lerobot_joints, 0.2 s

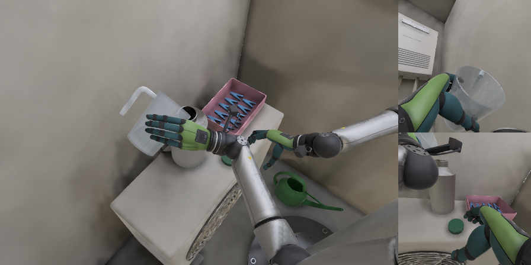R joints 13 22 -67 102 -26 -56 104, 423 39 103, 24 48 -84, 96 -24 14, 83, tips 15 -2 124, 21 96 125, 4 96 125, -13 96 122, -28 97 106. L joints 16 14 -34 80 -92 -74 126, 628 262 290, 87 43 -23, 0 -47 -88, 96, tips 15 10 124, 21 -107 123, 4 -99 126, -13 -97 123, -28 -97 106. Camera 256 493 908, 38 -39 -84, -70 -71 1
{"right_j1.pos": 13.0, "right_j2.pos": 22.0, "right_j3.pos": -66.5, "right_j4.pos": 102.5, "right_j5.pos": -26.2, "right_j6.pos": -55.9, "right_j7.pos": 104.4, "right_grip.pos": 86, "right_thumb_x.pos": 15.5, "right_thumb_y.pos": -2.3, "right_thumb_z.pos": 124.1, "right_index_x.pos": 21.3, "right_index_y.pos": 95.5, "right_index_z.pos": 125.4, "right_middle_x.pos": 4.3, "right_middle_y.pos": 95.7, "right_middle_z.pos": 125.0, "right_ring_x.pos": -13.0, "right_ring_y.pos": 96.2, "right_ring_z.pos": 121.9, "right_little_x.pos": -27.7, "right_little_y.pos": 96.5, "right_little_z.pos": 106.4, "left_j1.pos": 16.2, "left_j2.pos": 13.8, "left_j3.pos": -34.1, "left_j4.pos": 80.0, "left_j5.pos": -91.9, "left_j6.pos": -74.0, "left_j7.pos": 126.0, "left_grip.pos": 100, "left_thumb_x.pos": 14.8, "left_thumb_y.pos": 9.6, "left_thumb_z.pos": 123.8, "left_index_x.pos": 20.7, "left_index_y.pos": -107.0, "left_index_z.pos": 123.2, "left_middle_x.pos": 3.8, "left_middle_y.pos": -98.7, "left_middle_z.pos": 125.7, "left_ring_x.pos": -12.8, "left_ring_y.pos": -96.7, "left_ring_z.pos": 122.8, "left_little_x.pos": -28.0, "left_little_y.pos": -97.4, "left_little_z.pos": 106.0}

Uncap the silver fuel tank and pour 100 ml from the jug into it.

{"right_j1.pos": 13.0, "right_j2.pos": 22.0, "right_j3.pos": -66.5, "right_j4.pos": 102.5, "right_j5.pos": -26.2, "right_j6.pos": -56.0, "right_j7.pos": 104.4, "right_grip.pos": 87, "right_thumb_x.pos": 15.4, "right_thumb_y.pos": -2.7, "right_thumb_z.pos": 123.9, "right_index_x.pos": 21.3, "right_index_y.pos": 95.8, "right_index_z.pos": 125.4, "right_middle_x.pos": 4.4, "right_middle_y.pos": 96.0, "right_middle_z.pos": 125.0, "right_ring_x.pos": -13.0, "right_ring_y.pos": 96.4, "right_ring_z.pos": 121.8, "right_little_x.pos": -27.6, "right_little_y.pos": 96.1, "right_little_z.pos": 106.3, "left_j1.pos": 16.2, "left_j2.pos": 13.9, "left_j3.pos": -34.1, "left_j4.pos": 80.2, "left_j5.pos": -91.9, "left_j6.pos": -74.0, "left_j7.pos": 125.9, "left_grip.pos": 86, "left_thumb_x.pos": 14.9, "left_thumb_y.pos": -26.7, "left_thumb_z.pos": 126.9, "left_index_x.pos": 20.5, "left_index_y.pos": -91.5, "left_index_z.pos": 127.4, "left_middle_x.pos": 4.5, "left_middle_y.pos": -83.3, "left_middle_z.pos": 125.2, "left_ring_x.pos": -12.3, "left_ring_y.pos": -94.9, "left_ring_z.pos": 122.4, "left_little_x.pos": -28.0, "left_little_y.pos": -97.4, "left_little_z.pos": 106.0}
